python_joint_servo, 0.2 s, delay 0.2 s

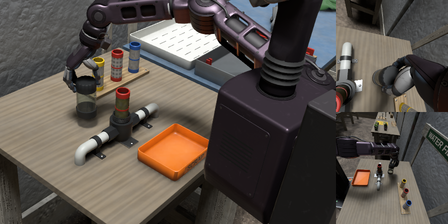R joints 105 7 -120 57 123 -58 -16, 590 14 130, -17 -28 -95, 52 79 -33, 50, tips 13 11 104, 18 74 105, 3 73 105, -11 66 102, -24 68 92. Torso joints 604. Camera -293 624 765, 57 -61 -55, -67 -73 11
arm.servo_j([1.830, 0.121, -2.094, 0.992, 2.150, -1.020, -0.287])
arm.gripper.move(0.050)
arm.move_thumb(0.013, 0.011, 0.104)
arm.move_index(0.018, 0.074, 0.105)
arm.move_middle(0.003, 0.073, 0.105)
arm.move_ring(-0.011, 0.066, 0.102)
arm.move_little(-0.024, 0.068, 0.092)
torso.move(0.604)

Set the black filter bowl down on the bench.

arm.servo_j([1.761, 0.113, -2.097, 0.985, 2.080, -0.963, -0.214])
arm.gripper.move(0.035)
arm.move_thumb(0.016, 0.049, 0.092)
arm.move_index(0.017, 0.048, 0.101)
arm.move_middle(0.004, 0.058, 0.102)
arm.move_little(-0.023, 0.068, 0.092)
